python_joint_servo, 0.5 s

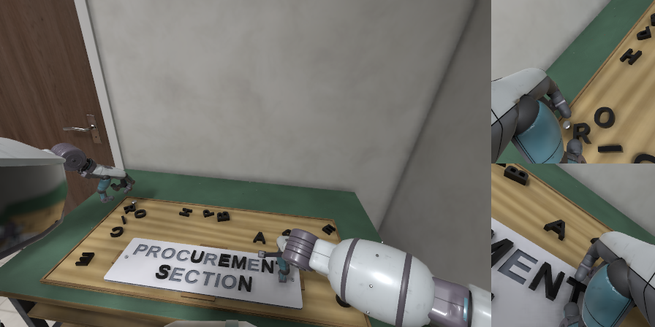R joints 79 84 -79 133 38 -61 72, 546 -369 23, 0 0 -100, 99 -14 0, 23, tips 25 28 133, 25 88 135, 9 55 79. L joints 102 57 -85 93 84 -52 2, 802 287 116, 0 0 -100, -83 56 0, 23, tips 24 -28 134, 25 -88 135, 9 -54 93. Torso joints 498. Base. Camera 28 -204 689, 89 -4 -46, -2 -100 5
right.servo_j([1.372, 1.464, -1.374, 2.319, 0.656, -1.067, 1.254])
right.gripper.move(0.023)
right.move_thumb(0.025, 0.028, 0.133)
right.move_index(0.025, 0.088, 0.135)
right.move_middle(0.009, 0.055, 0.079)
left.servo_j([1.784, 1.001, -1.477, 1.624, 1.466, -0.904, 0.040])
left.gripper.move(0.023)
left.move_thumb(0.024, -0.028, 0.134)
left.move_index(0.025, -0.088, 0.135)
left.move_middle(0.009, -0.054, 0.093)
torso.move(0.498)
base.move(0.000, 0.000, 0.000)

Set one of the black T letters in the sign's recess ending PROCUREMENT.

right.servo_j([1.367, 1.461, -1.374, 2.318, 0.646, -1.070, 1.266])
right.move_thumb(0.024, 0.027, 0.134)
right.move_index(0.026, 0.089, 0.135)
right.move_middle(0.009, 0.056, 0.078)
left.servo_j([1.785, 1.000, -1.477, 1.623, 1.466, -0.905, 0.040])
left.move_thumb(0.024, -0.027, 0.134)
left.move_middle(0.009, -0.055, 0.092)
